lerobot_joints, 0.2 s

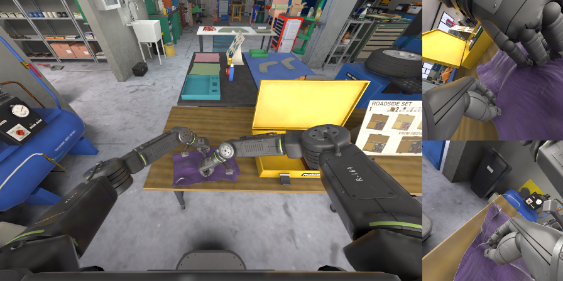R joints 79 20 -117 83 115 -28 -50, 466 22 814, 0 0 -100, -5 100 0, 0, tips 12 30 104, 17 44 105, 4 43 105, -11 40 103, -24 40 92. L joints 56 20 -70 61 81 -47 -57, 603 40 815, 21 3 -98, -16 99 0, 2, tips 13 -32 105, 17 -50 105, 4 -43 106, -11 -40 103, -24 -42 92. Torso joints 753. Base. Head 0 48. Camera 132 0 1422, 67 0 -74, 0 -100 0
{"right_j1.pos": 79.4, "right_j2.pos": 20.2, "right_j3.pos": -116.8, "right_j4.pos": 83.2, "right_j5.pos": 114.6, "right_j6.pos": -28.3, "right_j7.pos": -49.8, "right_grip.pos": 0, "right_thumb_x.pos": 12.0, "right_thumb_y.pos": 30.4, "right_thumb_z.pos": 104.0, "right_index_x.pos": 17.1, "right_index_y.pos": 43.8, "right_index_z.pos": 105.1, "right_middle_x.pos": 4.1, "right_middle_y.pos": 42.7, "right_middle_z.pos": 105.4, "right_ring_x.pos": -10.9, "right_ring_y.pos": 40.3, "right_ring_z.pos": 102.7, "right_little_x.pos": -23.6, "right_little_y.pos": 40.2, "right_little_z.pos": 91.6, "left_j1.pos": 55.7, "left_j2.pos": 19.8, "left_j3.pos": -69.7, "left_j4.pos": 61.3, "left_j5.pos": 81.0, "left_j6.pos": -47.4, "left_j7.pos": -57.0, "left_grip.pos": 3, "left_thumb_x.pos": 12.8, "left_thumb_y.pos": -31.6, "left_thumb_z.pos": 105.0, "left_index_x.pos": 17.4, "left_index_y.pos": -50.0, "left_index_z.pos": 105.0, "left_middle_x.pos": 3.9, "left_middle_y.pos": -42.6, "left_middle_z.pos": 106.2, "left_ring_x.pos": -10.8, "left_ring_y.pos": -40.2, "left_ring_z.pos": 102.5, "left_little_x.pos": -23.6, "left_little_y.pos": -42.0, "left_little_z.pos": 91.7, "t1.pos": 752.8, "forward.pos": 0.0, "left.pos": 0.0, "turn_left.pos": 0.0, "pan.pos": -0.1, "tilt.pos": 47.6}

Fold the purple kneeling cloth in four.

{"right_j1.pos": 79.2, "right_j2.pos": 20.2, "right_j3.pos": -116.7, "right_j4.pos": 83.0, "right_j5.pos": 114.7, "right_j6.pos": -28.4, "right_j7.pos": -50.0, "right_grip.pos": 0, "right_thumb_x.pos": 15.0, "right_thumb_y.pos": 48.4, "right_thumb_z.pos": 97.1, "right_index_x.pos": 16.5, "right_index_y.pos": 35.1, "right_index_z.pos": 101.8, "right_middle_x.pos": 4.1, "right_middle_y.pos": 36.8, "right_middle_z.pos": 102.3, "right_ring_x.pos": -10.1, "right_ring_y.pos": 39.3, "right_ring_z.pos": 102.6, "right_little_x.pos": -23.4, "right_little_y.pos": 40.6, "right_little_z.pos": 91.5, "left_j1.pos": 55.6, "left_j2.pos": 19.6, "left_j3.pos": -69.7, "left_j4.pos": 60.7, "left_j5.pos": 81.3, "left_j6.pos": -47.5, "left_j7.pos": -57.5, "left_grip.pos": 0, "left_thumb_x.pos": 14.5, "left_thumb_y.pos": -52.2, "left_thumb_z.pos": 96.6, "left_index_x.pos": 17.6, "left_index_y.pos": -42.1, "left_index_z.pos": 102.3, "left_middle_x.pos": 3.4, "left_middle_y.pos": -35.7, "left_middle_z.pos": 102.8, "left_ring_x.pos": -10.7, "left_ring_y.pos": -39.6, "left_ring_z.pos": 102.5, "left_little_x.pos": -23.6, "left_little_y.pos": -42.1, "left_little_z.pos": 91.8, "t1.pos": 752.4, "forward.pos": 0.0, "left.pos": 0.0, "turn_left.pos": 0.0, "pan.pos": -0.1, "tilt.pos": 47.6}
